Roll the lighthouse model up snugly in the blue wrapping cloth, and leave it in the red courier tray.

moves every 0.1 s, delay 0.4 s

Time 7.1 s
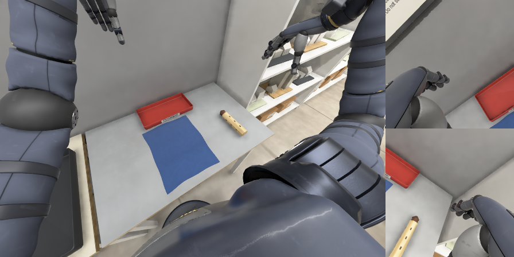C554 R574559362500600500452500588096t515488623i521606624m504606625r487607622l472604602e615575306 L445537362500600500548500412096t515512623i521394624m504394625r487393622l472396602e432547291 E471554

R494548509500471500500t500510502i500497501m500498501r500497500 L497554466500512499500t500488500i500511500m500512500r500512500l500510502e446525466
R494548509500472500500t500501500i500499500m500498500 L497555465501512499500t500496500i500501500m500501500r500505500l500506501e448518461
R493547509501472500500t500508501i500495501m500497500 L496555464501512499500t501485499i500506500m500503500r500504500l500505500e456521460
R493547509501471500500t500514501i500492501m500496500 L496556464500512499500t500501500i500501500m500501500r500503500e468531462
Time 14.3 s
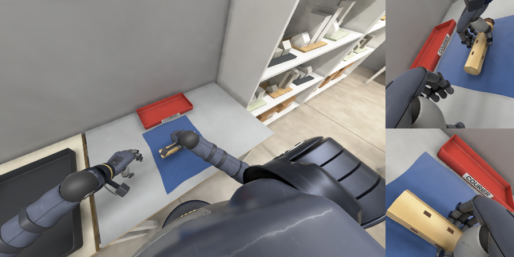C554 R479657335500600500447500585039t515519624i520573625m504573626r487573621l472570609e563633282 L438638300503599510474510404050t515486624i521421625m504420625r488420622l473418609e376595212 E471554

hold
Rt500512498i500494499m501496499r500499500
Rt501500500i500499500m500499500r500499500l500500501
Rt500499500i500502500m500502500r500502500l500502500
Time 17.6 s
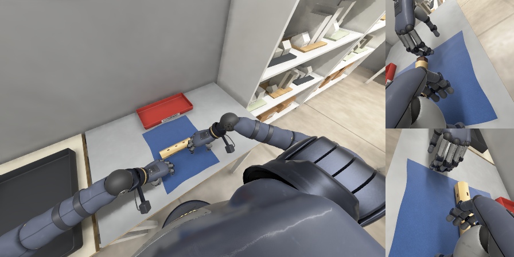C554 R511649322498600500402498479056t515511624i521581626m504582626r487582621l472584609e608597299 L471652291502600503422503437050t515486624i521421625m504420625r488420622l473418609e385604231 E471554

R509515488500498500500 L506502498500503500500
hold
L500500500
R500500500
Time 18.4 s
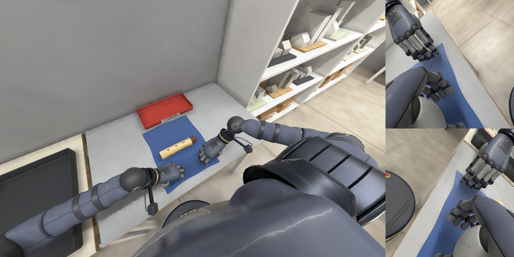C554 R522655315498600499414498449056t514511624i521581626m504582626r487582621l472584609e612592298 L478655289501600501414502449050t515486624i521421625m504420625r488420622l473418609e388605236 E471554

R497515500t501505500i500498500m500498500 L499515500
R499511500t501511498i500493499m500495499 L499511501
R500508500t499496500i501501500m500499500 L500508500
R500508500 L500508499
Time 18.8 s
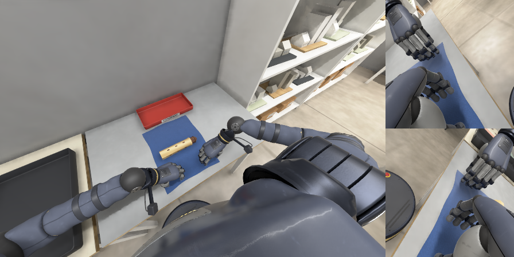C554 R522657315498600499414498449053t515513624i521581626m504582626r487581621l472583609e611594297 L478658289501600501414502450050t515486624i521421625m504420625r488420622l473418609e388606236 E471554

Rt499493501
L500502500
Rt500497500
Rt500497500 L500502500t500500501
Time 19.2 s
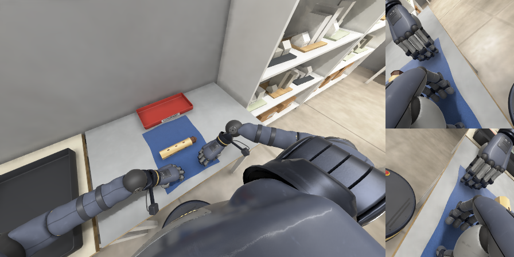C554 R522662315498600499413498450040t516521623i521576625m504578625r487580621l472582609e610596296 L478662289501600501414502450050t515486624i521421625m504420625r488420622l473418609e389606235 E471554

Rt500503500i500496500m500496500r500496500l500495500 Lt500496501i500504500m500504500r500504500l500504500
R500501500i500495500m500495500r500495500l500494500 L501502501t500495500i500505500m500505500r500505500
R498501499m500495500r500495500l500494500 L502502501i500505500m500505500r500505500l500504500
R497502499t500504500i500496500m500495500r500495500l500494500 L503503502t500495500i500505500m500505500r500505500l500505500
R497502498i500496500m500495500r500495500l500494500 L503502502t500495500i500506500m500505500r500505500
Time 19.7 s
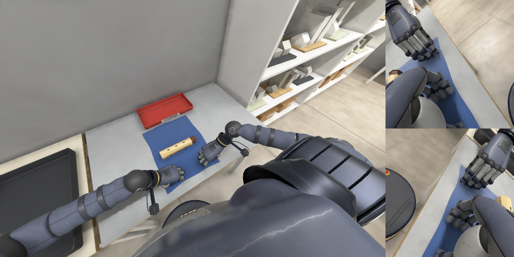C554 R522663315498600499413498450047t515516624i521579625m504579625r487580621l472582609e610597296 L478663289501600501414502450051t515486624i521421625m504420625r488420622l473418609e389606235 E471554

R497501498i500496500m500495500r500495500l500495500 L502502502i500505500m500505500r500505500l500505500
R497501498t500504500i500496500m500495500r500495500l500495500 L502502502t501494500i500506500m500505500r500505500l500505500
R497502498t500504500i500496500m500495500r500495500l500495500 L503502502t501494500i500506500m500505500r500505500l500505500
R497502498t500504500i500496500m500495500r500495500l500495500 L503503502t501494500i500506500m500505500r500505500l500505500
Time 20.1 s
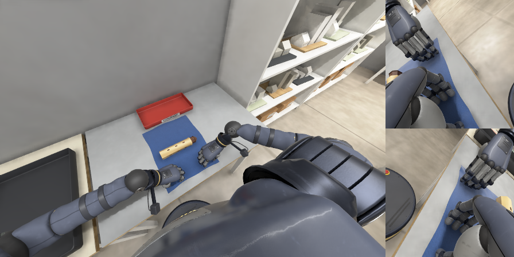C554 R521663315499600500413499450039t515518624i521573625m504572625r487573621l472573609e609597296 L479663290501600501414501450042t514485625i521428626m504427625r488427622l473425609e390607236 E471554

R497502498t500505500i500496500m500495500r500495500l500495500 L503503501t500493500i500506500m500505500r500505500l500505500
R497502498t500505500i500496500m500495500r500495500l500495500 L502503501i500506500m500505500r500505500l500505500
R497502498t500505500i500496500m500495500r500495500l500495500 L502503502t501492500i500506500m500505500r500505500l500505500
R497502498t500505500i500496500m500495500r500495500l500495500 L503503502t501491499i500506499m500505500r500505500l500505500
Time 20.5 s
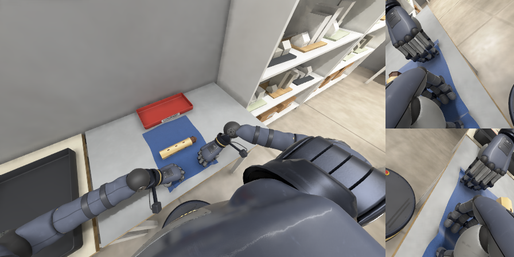C554 R520663314499600499413499450032t515520624i521568625m504566625r487568621l472568609e609598296 L480662290501600501414501450033t515482625i521434626m504433625r488432622l472430609e391607237 E471554

R497502498t501506500i500496500m500495500r500495500l500495500 L503503502t501491499i500506499m500505500r500505500l500505500
R498502498t501506500i500496500m500495500r500495500l500495500 L503503502t501491499i500506500m500505500r500505500l500506500
R498502498t501507500i500496500m500495500r500495500l500495500 L503503502m500505500r500505500l500506500
R497502498t500507500i500496500m500495500r500495500l500495500 L503503502t500493500i500505500m500505500r500505500l500506500
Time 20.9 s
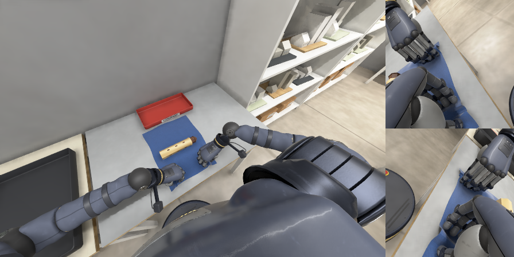C554 R519663313499600500413499450024t514523624i521563625m504560625r487561622l472561609e608599296 L481662291501600501414501450024t514479625i521441626m504439625r488439622l472436609e391608238 E471554

R497502499t500507500i500496500m500495500r500495500l500495500 L503503502t500493500i500505499m500505500r500506500l501506500
R497502499t500507500i500495500m500494500r500495500l500495500 L503503502t500492500m500505500r500506500l501506500
Rt500507500i500495500r500495500 Lt501490499m500505500
Rt500507500i500495500 L500503501500500499500t501490499
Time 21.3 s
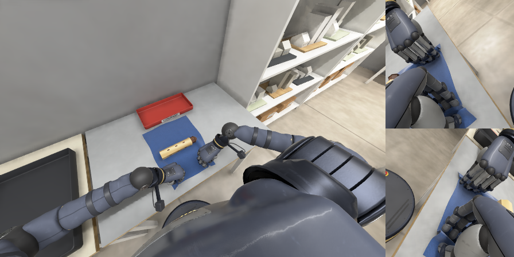C554 R518662312499600499413499450012t515529625i521558625m504553625r487554622l472554609e608600296 L482662292501600501414501450009t515472625i521449626m504446625r488446622l472444609e393608239 E471554

Rt500508499i500495499 Lt501489499
Rt500509499i500495498 Lt501489499
Ri499497499 Lt501487496i499503499m500503498
Rt502517494i499493497m501495497 Lt503473490i498511495m501507496
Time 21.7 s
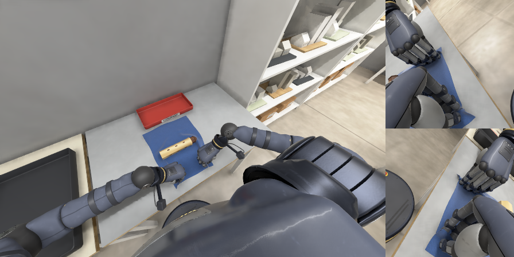C554 R517662312499600499413499450000t515535625i521552626m504547626r487548622l472549609e607600296 L483662292501600501414502450000t514468626i521453625m504452626r488452622l473451610e393609240 E471554

Rt504530487i498486494m501492495 Lt505462482i498519491m501510494
Rt505538479i498480490m502489493 Lt506460480i499520490m501511494
Rt505537480i497481491
R500498501 L498499501
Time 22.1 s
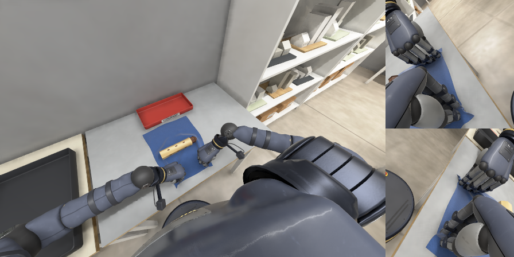C554 R517662312499600500413499450000t514538626i522551625m503548626r487547622l472549609e607600296 L483662292502600501414502450000t514465626i521451625m504452626r488453622l473451609e393609240 E471554

R499491504 L496492502
R498486507 L495487504
R497484507i498480490 L495484506
R495484510 L493484509
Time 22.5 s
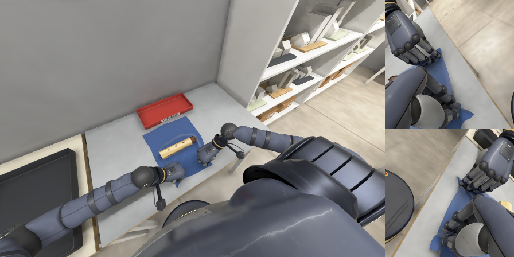C554 R517662312498600499414498450000t514540625i521551625m502548626r487547622l472549609e607600296 L483662292502600501414502450000t514463625i520451625m504453625r488453622l473451609e393609240 E471554

R493484513 L492484512
R493486515m503489494 L491485514
R493487514 L492487514
R494491509 L494492510
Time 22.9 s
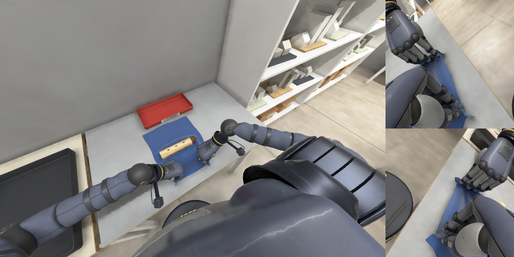C554 R516657314498600499413498450000t514541625i521551626m502548626r487547622l472549609e607599298 L482658294502600501414502450000t514462625i521451625m504453625r488453622l473451609e391606241 E471554

hold
R500500500 L499499500
R501500500
hold
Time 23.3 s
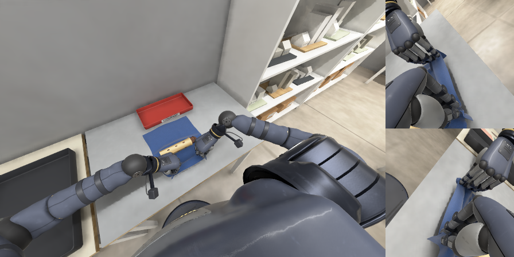C554 R513651320498600499413498450000t515541625i521551626m505549626r487547622l472549609e603600303 L478651300502600501414502450000t514462625i521451625m504453625r488453622l473451609e389601244 E471554

hold
hold
hold
hold
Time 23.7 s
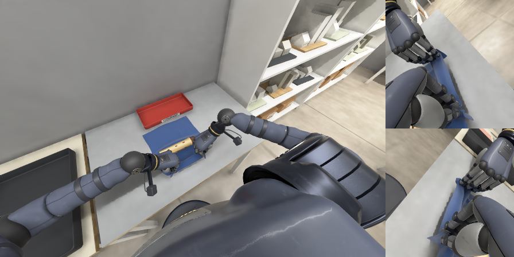C554 R512650321498600499413498450000t515541625i521551626m505549626r487547622l472549609e603600303 L477650300502600501414502450000t514462625i521451625m504453625r488453622l473451609e389601244 E471554

hold
L500500500
hold
R498499503499500500500 L498499503499500500500
R494495513496500498500 L492495512496500498500
R489491523493500496500 L486491521493500496500
R485489530491500495500 L482490528491500495500
R483489532490500494500 L480490531490500494500
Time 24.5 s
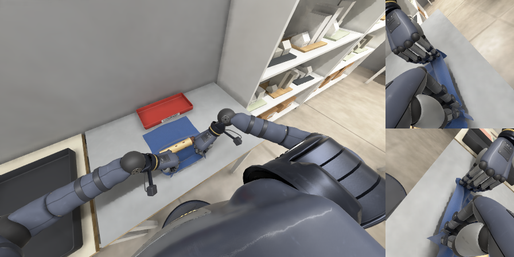C554 R512650321498600499413498450000t515541625i521551626m505549626r487547622l472549609e603600303 L477650300502600501414502450000t514462625i521451625m504453625r488453622l473451609e389601244 E471554

R483491532488500493500 L480491532488500493500t506463481
R483494532487500492500 L481494532487500493500
R482498532486500491500 L481498532486500492500
R482502532486500491500 L481502532486500492500
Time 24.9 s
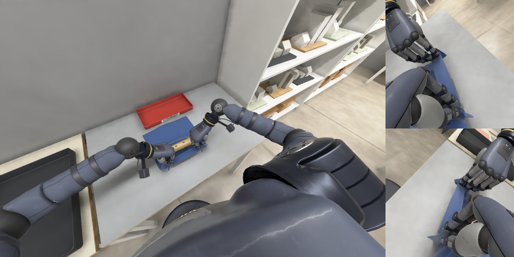C554 R508647330504599488413497450000t515541625i521551626m505549626r487547622l472549609e594604310 L472647309508599490414502450000t514461625i521450625m504453626r488453622l473451609e389597248 E471554

R483507530487500492500 L482507530486500492500
R486511526488500493500 L485511526487500493500
R489513521490500493500 L488513521489500494500
R492515515492500494500 L491515515491500496500
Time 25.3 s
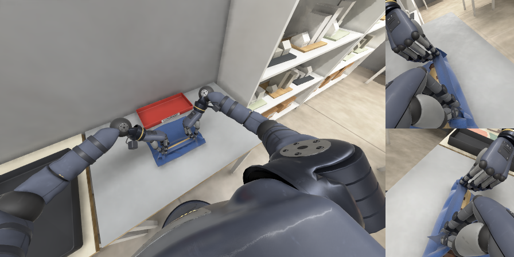C554 R500644343515594468413498450000t515541625i521551626m505549626r487547622l472549609e575606322 L464644322519594471414502449000t513460625i521450626m504452626r488453622l473451609e393595257 E471554

R496517508494500496500 L494518508493500497500
R499519503496500497500 L497519503495499498500
R500519500497500498500 L499519500497499499500
R500516499498500498500 L500516499498500499500
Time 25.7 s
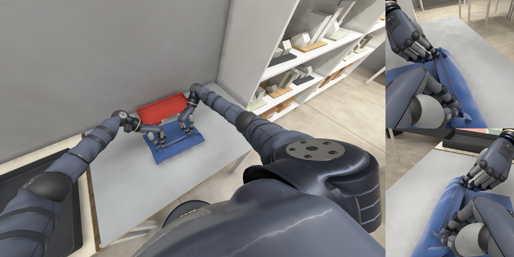C554 R495649353525585453413498451000t515541625i521551626m505549626r487547622l472549609e554603330 L459649332529585455414502450000t513460625i521450626m504452626r488453622l473451609e405595267 E471554

L500510499
hold
R501500500
R501500500
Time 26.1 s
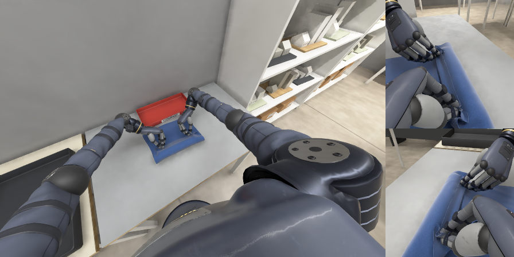C554 R494656354528580447413498451000t515541625i521551626m505549626r487547622l472549609e543602332 L458656333532580449414502449000t513460625i521450626m504451626r488453622l473451609e414596273 E471554

hold
hold
hold
hold
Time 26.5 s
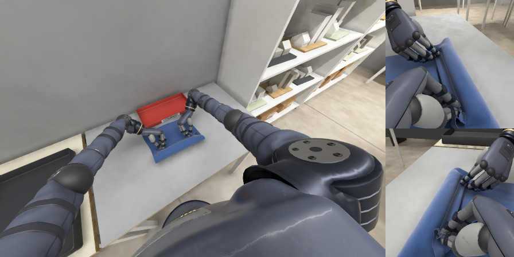C554 R494658354529580447413498451000t515541625i521551626m505549626r487547622l472549609e542602332 L458658333532580449414502449000t513460624i521450626m504451627r488453622l473451609e416597274 E471554

hold
hold
hold
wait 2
R500500501t505534482i498480491r500501500l500501500 L499499500t507466482m501512493l500499500
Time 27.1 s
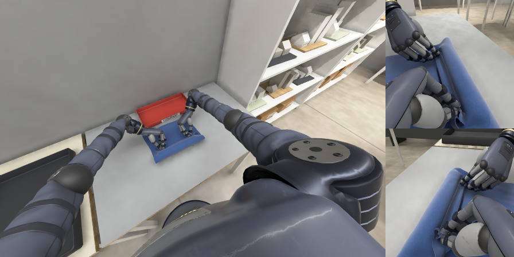C554 R494658354529580447413498451000t515541625i521551626m505549626r487547622l472549609e542601332 L458658333532580449414502449000t513459624i521450626m504451627r488453622l473451609e416597274 E471554

R499499502t503522489i499490495m499497496r500507501l498506501 L499499501t505479490i499508497m501503496r499494500l499495500
R499498502t501499497i500508500m499511500r499517502l498515501 L498499502t503501498i500493500m499489500r499483502l497485501
R499497503t500484500i500512499m499515500r500517500l500521500 L498497503t502516500i500484500m498484498r500482500l499481500
R499490505t500480501i500517500m500519500r501511499 L496489503t502518501i500482500m499486499
R499480506500501500500i500513500m500512500r501508499l502507499 L493480503t501516501i500485499m499489499r501492499
R499470505502504500500t500494500i500506500m500505499l501503499 L486469501501498501500t500506500i500494499l501495500e472488492
R500466501504508500500r500504500 L480463499503495503500t500501500i500499500m500498500l501497500
